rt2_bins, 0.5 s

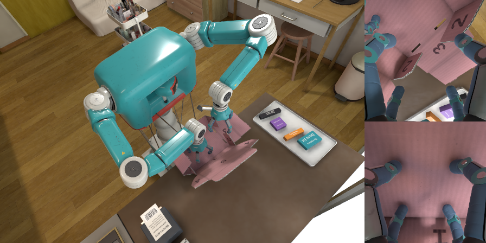R 360 -40 775, 0 1 -100, 76 65 0, 79, tips 0 -47 123, 48 0 123, 0 46 123, -46 0 122. L 371 98 882, 2 -1 -100, -99 13 -2, 97, tips 0 55 124, 55 0 123, 0 -55 123, -54 0 123. Base. Camera 741 -309 1739, -49 28 -82, 66 74 -14

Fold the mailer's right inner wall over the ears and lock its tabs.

0 137 125 127 128 128 138 91 128 128 128 127 128 128 128 129 128 127 128 128 128 128 125 129 127 128 58 128 128 128 128 128 128 128 128 128 128 128 128 128 128 128
